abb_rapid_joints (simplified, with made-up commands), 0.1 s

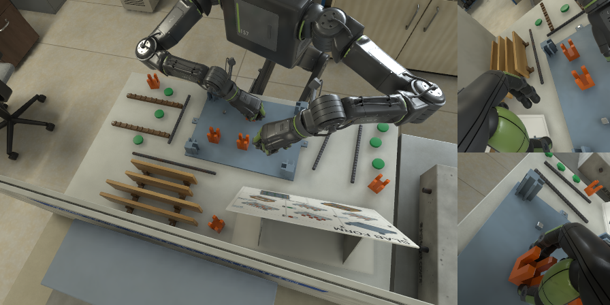R joints 69 18 -84 116 82 -61 -15, 265 91 37, -3 0 -100, -32 95 1, 31, tips 15 23 124, 24 68 126, 6 69 125, -10 42 56, -22 42 51. L joints 71 75 -51 116 107 -74 -20, 401 265 192, 1 0 -100, -50 87 -1, 49, tips 15 -15 124, 24 -79 125, 7 -79 125, -10 -40 66, -21 -39 59. Torso joints 349. Base. Camera 740 435 916, -31 -33 -89, -59 80 -9
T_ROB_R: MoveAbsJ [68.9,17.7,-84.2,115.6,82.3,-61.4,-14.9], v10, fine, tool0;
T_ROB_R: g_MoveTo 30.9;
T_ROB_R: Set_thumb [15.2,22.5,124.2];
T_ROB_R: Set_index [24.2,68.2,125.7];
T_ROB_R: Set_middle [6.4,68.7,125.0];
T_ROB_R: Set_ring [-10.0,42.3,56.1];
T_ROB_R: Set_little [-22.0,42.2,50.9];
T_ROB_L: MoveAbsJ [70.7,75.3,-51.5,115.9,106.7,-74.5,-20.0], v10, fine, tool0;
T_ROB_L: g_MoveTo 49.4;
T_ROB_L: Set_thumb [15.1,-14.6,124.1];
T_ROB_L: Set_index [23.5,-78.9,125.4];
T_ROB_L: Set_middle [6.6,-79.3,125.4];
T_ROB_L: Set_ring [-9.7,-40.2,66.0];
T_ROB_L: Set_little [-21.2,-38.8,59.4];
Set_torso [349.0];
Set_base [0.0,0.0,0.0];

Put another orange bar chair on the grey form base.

T_ROB_R: MoveAbsJ [68.1,17.9,-84.8,115.5,81.4,-60.8,-15.3], v50, fine, tool0;
T_ROB_R: g_MoveTo 16.3;
T_ROB_R: Set_thumb [16.2,39.1,120.4];
T_ROB_R: Set_index [22.9,59.0,123.4];
T_ROB_R: Set_middle [5.8,61.6,123.1];
T_ROB_R: Set_ring [-10.1,42.5,56.0];
T_ROB_R: Set_little [-21.5,41.8,51.2];
T_ROB_L: g_MoveTo 49.6;
T_ROB_L: Set_thumb [15.3,-14.1,124.1];
T_ROB_L: Set_index [23.4,-79.3,125.5];
T_ROB_L: Set_middle [6.7,-79.8,125.4];
T_ROB_L: Set_ring [-9.7,-40.2,65.9];
T_ROB_L: Set_little [-21.0,-38.9,59.0];
